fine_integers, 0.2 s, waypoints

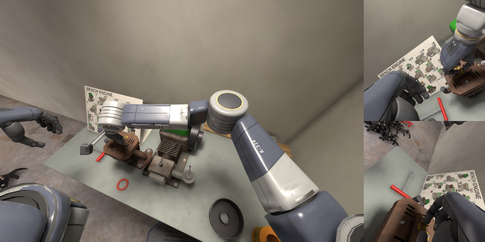R 386 311 227, 12 -6 -99, 38 93 -1, 6, tips 17 32 107, 18 60 108, 6 44 64, -10 41 58, -21 41 53. L 296 436 362, 0 -1 -100, -99 17 0, 35, tips 15 -22 124, 21 -72 126, 4 -72 125, -13 -73 121, -28 -74 110. Base. Head 5 47. Camera 112 10 670, 68 5 -73, 8 -100 0
38559,31105,22708,5761,29535,-530,565,1743,3181,10669,1800,6043,10790,644,4448,6436,-971,4143,5797,-2143,4068,5255,29645,43618,36225,20213,-23982,53,3524,1473,-2181,12414,2106,-7221,12564,428,-7189,12519,-1274,-7292,12137,-2790,-7438,10967,0,0,0,803,8206

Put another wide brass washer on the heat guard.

36359,32572,21625,5374,29552,-362,0,1750,3565,10462,1854,5545,10559,644,4450,6427,-991,4098,5813,-2073,3984,5322,29653,43587,36218,20218,-23986,48,3525,1498,-2138,12491,2102,-7214,12565,432,-7153,12541,-1272,-7297,12134,-2853,-7367,10948,-3,-5,-1,798,8206
